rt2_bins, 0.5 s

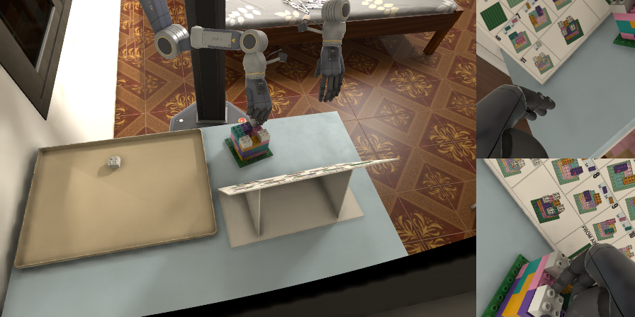R 433 181 109, 8 -19 -98, 93 37 0, 14, tips 14 26 124, 15 66 125, 6 45 63, -10 43 56, -22 42 51. L 303 411 132, 0 0 -100, -100 0 0, 96, tips 15 12 123, 21 -106 124, 4 -106 125, -12 -107 122, -28 -104 102. Base. Camera 1063 81 836, -55 4 -84, 2 100 4

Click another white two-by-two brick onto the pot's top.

0 128 128 136 128 128 128 255 128 128 128 128 128 128 128 128 128 128 128 128 128 128 128 129 128 128 128 128 128 0 128 128 128 128 128 128 128 128 128 128 128 128 128 128 128 128 128 128
